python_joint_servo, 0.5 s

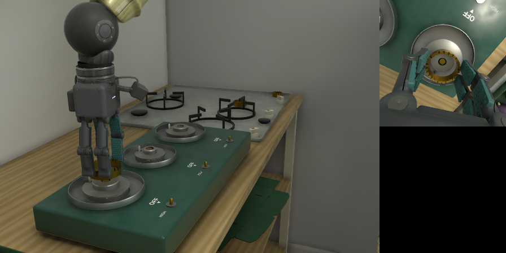R joints 116 -16 34 71 -31 -51 52, 791 235 128, 0 0 -100, 2 100 0, 58. Torso joints 714. Camera 545 884 417, 13 -94 -32, -99 -13 -1
arm.servo_j([2.033, -0.282, 0.597, 1.238, -0.539, -0.895, 0.905])
arm.gripper.move(0.058)
torso.move(0.714)

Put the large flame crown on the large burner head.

arm.servo_j([2.001, -0.294, 0.576, 1.229, -0.542, -0.870, 0.905])
arm.gripper.move(0.049)
